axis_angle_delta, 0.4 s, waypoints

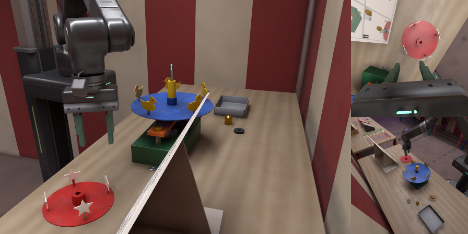R 538 -452 132, 1 -2 -100, -82 -57 0, 52. Base. Camera 959 -911 426, -40 83 -38, 90 43 -1

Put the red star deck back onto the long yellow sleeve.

position: -1.3 -6.8 -7.9; rotation: 0.26 0.18 -0.95 3.9
